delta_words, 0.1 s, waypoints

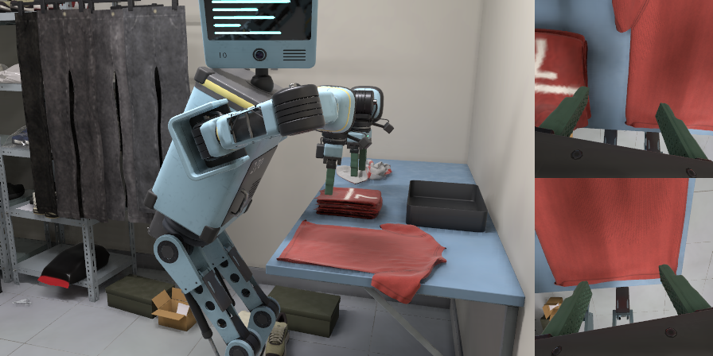R 169 356 1308, -8 100 1, -13 0 -99, 81. L 281 352 1485, 0 100 0, -43 0 -90, 80. Base. Camera 1361, 0 25 97, 100 0 0

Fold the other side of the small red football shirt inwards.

R left 10 down 10 away 30 cw 2 close 12 L right 30 down 10 ccw 2 close 11 B500500500
